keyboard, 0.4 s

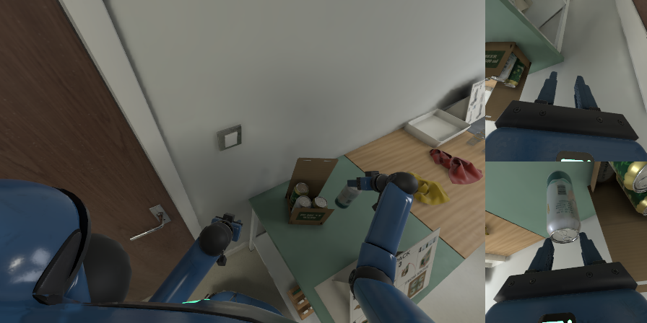R 486 680 456, -2 82 57, -100 0 -4, 51. L -37 692 288, 17 82 55, -96 0 29, 36. Base. Camera 918, 0 76 65, 100 0 0

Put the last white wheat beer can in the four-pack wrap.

R> a46 r2 w12 e4 x10
